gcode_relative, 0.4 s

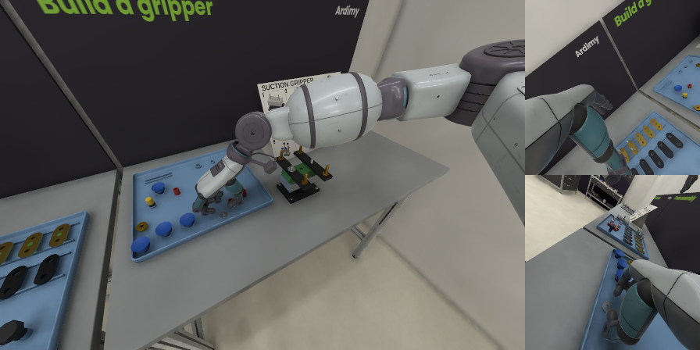R 573 13 26, 0 1 -100, -11 99 1, 18, tips 24 31 133, 25 85 135, 9 54 93. L 506 547 357, 0 0 -100, -100 0 0, 119, tips 21 14 152, 30 -130 154, 6 -130 154. Base. Head -15 42. Camera 238 -21 442, 72 -19 -67, -26 -97 0

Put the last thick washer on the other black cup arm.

T1 G91 G1 X-0.7 Y-0.4 Z-3.4 A0.0 B0.0 C0.0 S18.0
